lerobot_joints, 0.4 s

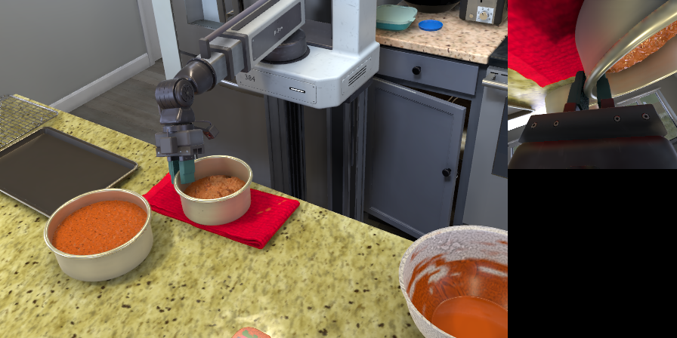R joints -6 44 44 17 -65 -5, 607 110 65, 40 31 -87, -18 95 25, 15. Torso joints 668. Camera 1326 905 817, -63 -52 -58, -59 81 -8
{"j1.pos": -6.3, "j2.pos": 43.9, "j3.pos": 43.9, "j4.pos": 16.8, "j5.pos": -64.6, "j6.pos": -4.6, "grip.pos": 16, "t1.pos": 667.6}

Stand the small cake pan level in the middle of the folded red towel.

{"j1.pos": -6.2, "j2.pos": 43.5, "j3.pos": 43.5, "j4.pos": 17.5, "j5.pos": -64.6, "j6.pos": -4.8, "grip.pos": 58, "t1.pos": 667.6}
